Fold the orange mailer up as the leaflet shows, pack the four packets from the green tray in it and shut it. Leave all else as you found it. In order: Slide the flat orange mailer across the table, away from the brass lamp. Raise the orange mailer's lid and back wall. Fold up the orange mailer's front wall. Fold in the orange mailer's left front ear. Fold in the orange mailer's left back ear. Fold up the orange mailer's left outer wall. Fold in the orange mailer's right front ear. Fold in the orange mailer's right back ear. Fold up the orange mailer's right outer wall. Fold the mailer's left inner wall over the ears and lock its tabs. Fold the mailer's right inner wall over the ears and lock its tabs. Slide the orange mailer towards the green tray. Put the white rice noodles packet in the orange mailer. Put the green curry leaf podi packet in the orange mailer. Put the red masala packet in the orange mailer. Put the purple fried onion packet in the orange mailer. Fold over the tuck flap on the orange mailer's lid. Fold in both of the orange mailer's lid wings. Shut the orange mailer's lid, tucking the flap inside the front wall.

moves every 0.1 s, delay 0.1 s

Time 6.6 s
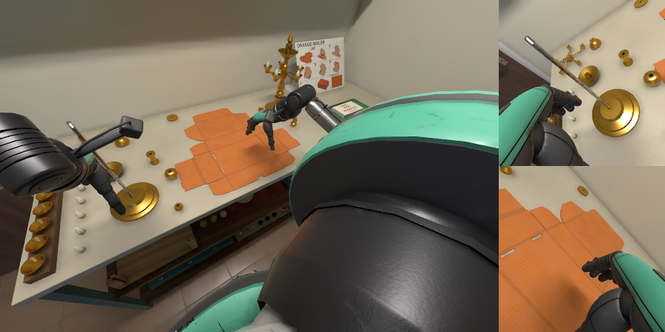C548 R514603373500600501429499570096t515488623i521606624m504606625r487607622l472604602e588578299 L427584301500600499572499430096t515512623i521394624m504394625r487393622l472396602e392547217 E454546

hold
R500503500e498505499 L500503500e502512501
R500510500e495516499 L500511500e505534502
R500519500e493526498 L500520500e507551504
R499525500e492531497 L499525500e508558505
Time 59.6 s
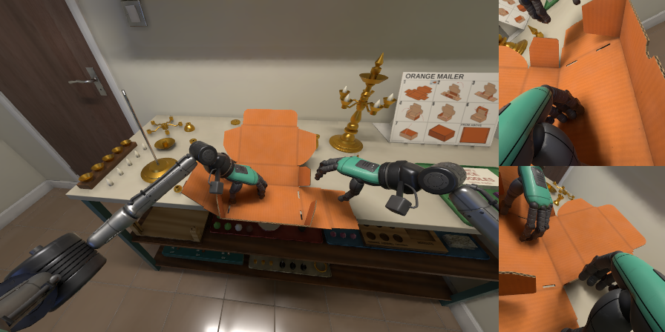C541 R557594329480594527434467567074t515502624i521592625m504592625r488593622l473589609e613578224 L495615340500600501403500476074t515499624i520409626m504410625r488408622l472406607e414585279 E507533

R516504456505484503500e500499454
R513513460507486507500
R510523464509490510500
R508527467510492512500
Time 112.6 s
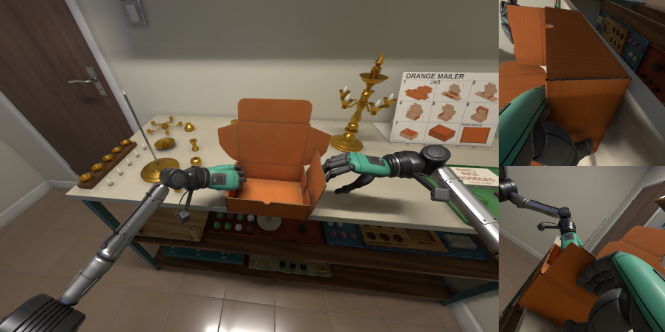C541 R552591334441580510421440511046t515516624i521577625m504577625r488578622l472581609e603581248 L484612354517570570402509515005t514464623i521445624m504443625r488442622l472440610e410597257 E507533

R474499504508506500500e499507491
R475503504511508499500m500501500 Li500508497m500506497r500504498
R478507504512509496500
R482511504512509494500i500505501
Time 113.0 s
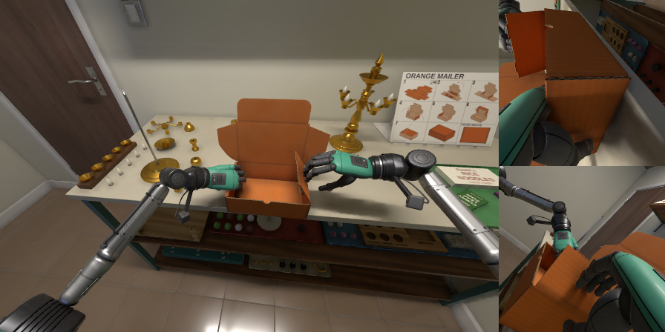C541 R542592336445579527420441512045t515516624i521573625m504578625r488578622l472581609e602584244 L484612354517570570401509515005t514464624i521445624m504444625r488443621l472441609e410597257 E507533

R487514504512509492500i500506501
R491516505512509490500i500506501
R495513504509506491500
Ri500501500
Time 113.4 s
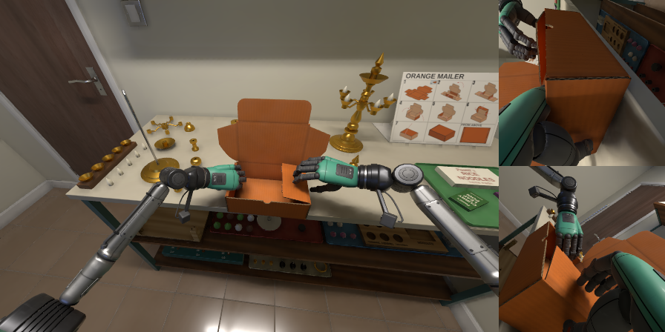C541 R538597339460579547415450512048t515516624i521581626m504578625r488578622l472581609e603586238 L484612354517570570401509515005t514464624i521445624m504444625r488443621l472441609e410597257 E507533

R500502501501501499500
Ri500499499
Ri500498499
R499503503501500497500t500505500i500495500m500495500r500495500l500494500
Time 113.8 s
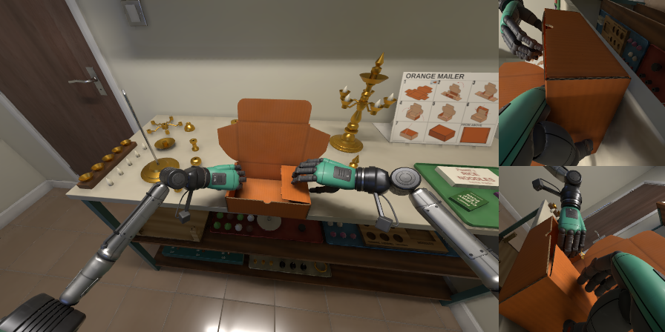C541 R538597339460579547415449513049t515516624i521581625m504578625r488578622l472581609e603586238 L484612354517570570401509515005t514464624i521445624m504444625r488443621l472441609e410597257 E507533

R497508507503500492500i500489500
R496511511503500488500i500489500m500495500r500495500l500494500
R498512512500500486500t499504500i500502500m500496500r500496500l500496500
R500511511498499485500t499499500i500502500m500499500r500496500
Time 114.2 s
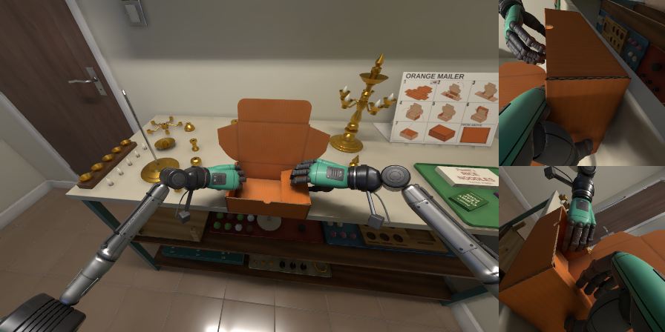C541 R538601343473583549408463511038t515520624i521575625m504572625r488573622l472574609e603584243 L484612354517570570401509515005t514464624i521445624m504444625r488443621l472441609e411597257 E507533

R500512510496499485500t500506499i500496499m500499499r500495500l500496500
R499512509494499484500r500497500
R499511508493500483500t501506499i500493499m500498499r500498500
R498511506493500482500i500495500m500498500r500499500l500499500
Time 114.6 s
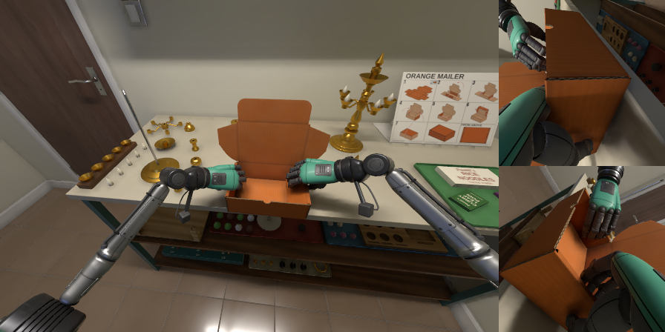C541 R538606346493591542402486512033t515524624i521573625m504571625r488568622l472570609e601581252 L484612354517570570401509515005t514464624i521445624m504444625r488443621l472441609e411597258 E507533

R497511505493500482500t500505499m500498500r500499500l500499500
R497508504495500486500t500506499i500496500m500498500r500499500
R498504502498500493500t500508499i500495500m500497500r500498500l500498500
Rt500510499
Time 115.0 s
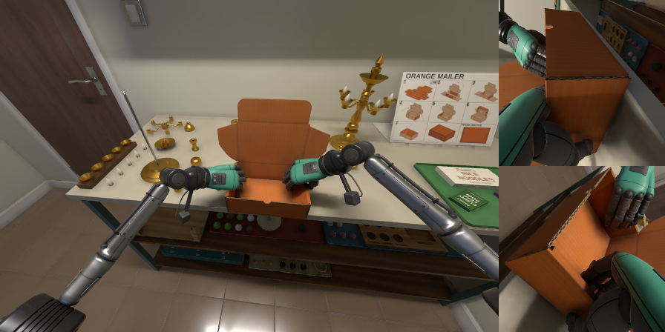C541 R538609347511593535401507513029t515525624i521570625m504569625r488567622l472569609e598578259 L484612354517570570401509515005t514464624i521445624m504444625r488443621l472441609e411597257 E507533

Rt500512498i500495500m500497500r500498500l500498500
Rt500510498i500495499m500497500r500497500l500497500
Rt500508498i500496499 Lr500502499
Rt500506499i500498500m500499500
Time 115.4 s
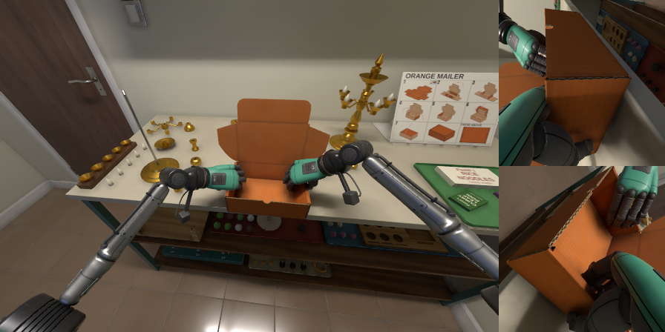C541 R538609347512593535401508513025t515527624i521567625m504566625r488564622l472566609e597578259 L484612354517570570401509515005t514464624i521445624m504444625r488443621l472441609e410597257 E507533

R499501501499499500500t501508499i500498500
R499503501497500496500t502517495i500493498m500498499
R500505501496500493500t502519495i500492498m500497499
R501505501497500495500t501520494i500489498m500495499r500498500l500498500
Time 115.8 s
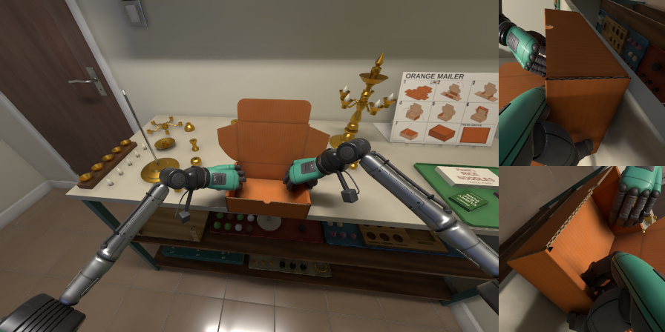C541 R538610347518593532402514512024t516528624i521568625m504566624r488563621l472565609e596577262 L484612354517570570401509515005t514464624i521445624m504444625r487442621l472441609e411597258 E507533

R502505500498500498500t501521494i499489498m501494499
R503505500499500501500t501522493i499488497
R503504500499500504500t501523492
R504503500500500507500
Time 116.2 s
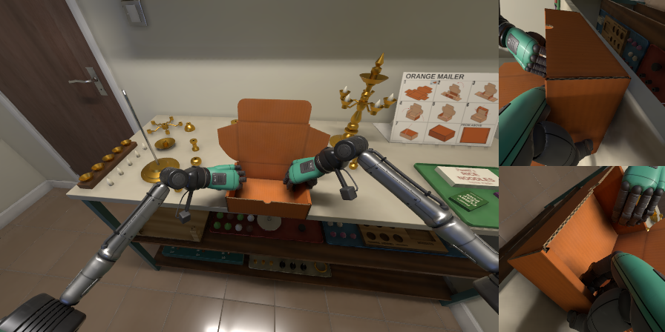C541 R539610347515594531402512512022t515529624i520567625m504566625r488562622l473563609e596577262 L484612354517570570401509514005t514464624i521445624m504444625r487442621l472441609e411597258 E507533

R504503500501500510500t502523492i500487497m500493498r500496499
R504502500501500511500
R504501500501500512500t503523491i500485495m500492497r501495498
R504501500501500512500t503525491i500483495m501490497r501494498l500498500
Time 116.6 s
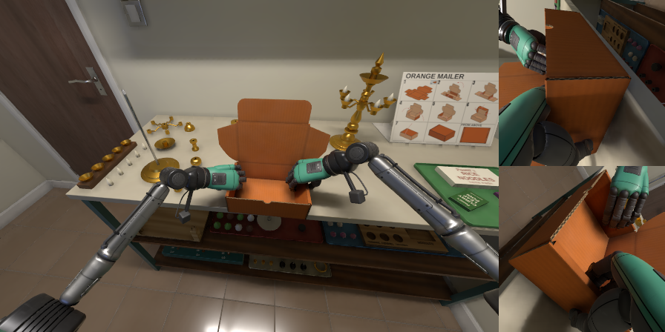C541 R540610347501594533401497512017t514533623i521566625m504565625r487563622l473563609e599579257 L484612354517570570401509515005t514464624i521445624m504444625r487442621l472441609e411597257 E507533

R503500500501500512500t504525491i500484495m501490497r501493498
R502499500501500511500t504522492m500491497r500494498
R500499500501500509500t504521492i499489496m500493497r500494498l500498500
R499499501t504520492i499492497m500495498r500494498l500497500
